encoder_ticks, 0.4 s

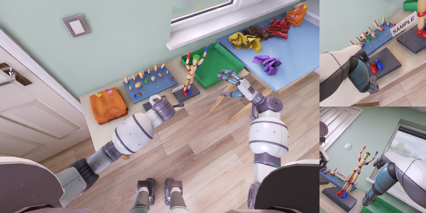R joints 9 21 21 89 116 -69 -88, 592 -353 901, 56 66 -50, 33 38 87, 119, tips 21 -14 152, 30 130 154, 6 130 154. L joints 21 17 -49 112 -18 -96 72, 502 19 760, -1 1 -100, -90 -45 0, 27, tips 24 -25 133, 24 -91 136, 9 -54 92. Torso joints 545. Base. Camera 123 0 1506, 48 0 -88, 1 -100 0
2155,2285,2288,3062,3372,1259,1048,119,21,-14,152,30,130,154,6,130,154,2291,2241,1496,3325,1844,950,2870,27,24,-25,133,24,-91,136,9,-54,92,545,0,0,2048

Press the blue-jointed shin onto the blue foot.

2156,2285,2288,3062,3372,1259,1048,119,21,-14,152,30,130,154,6,130,155,2294,2239,1505,3338,1857,936,2858,28,24,-25,133,24,-93,136,9,-54,92,545,0,0,2048
